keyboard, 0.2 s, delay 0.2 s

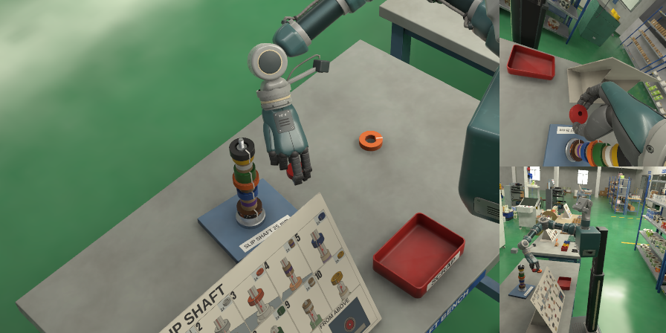R -8 1209 1117, 1 100 1, 25 0 -97, 34, tips 14 22 124, 24 71 125, 6 71 125, -10 43 56, -22 42 51. Base. Camera 1396, -6 73 68, 100 8 0

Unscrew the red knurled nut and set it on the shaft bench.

> d11 f24 s2 e8 x15
